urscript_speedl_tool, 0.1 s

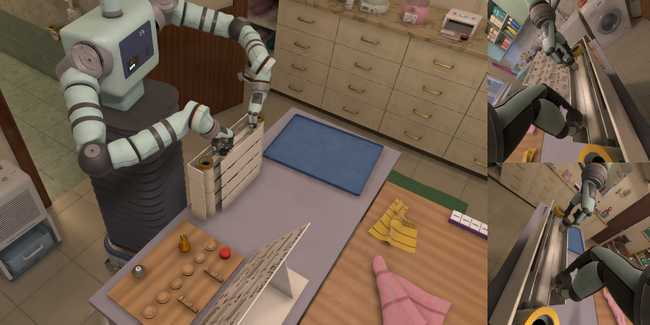R -32 870 957, -1 100 -1, 88 1 47, 12, tips 13 21 104, 13 56 105, 5 36 57. L 66 869 1099, 0 100 1, 15 -1 99, 12, tips 13 -22 104, 13 -56 105, 5 -36 56. Base. Camera 1968, 3 69 72, 100 -4 0

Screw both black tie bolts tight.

speedl(in_tool([0.002, -0.004, 0.004, 0.04, 0.02, 2.10]), a=5) # right
rq_move(255) # right
set_thumb([0.000, 0.000, 0.000]) # right
set_index([0.000, 0.000, 0.000]) # right
set_middle([0.000, 0.000, -0.012]) # right
speedl(in_tool([0.000, 0.000, 0.000, -0.02, -0.01, 2.12]), a=5) # left
rq_move(255) # left
set_thumb([0.000, 0.000, 0.000]) # left
set_index([0.000, 0.000, 0.000]) # left
set_middle([0.000, -0.001, -0.015]) # left
set_base([0.000, 0.000, 0.00])
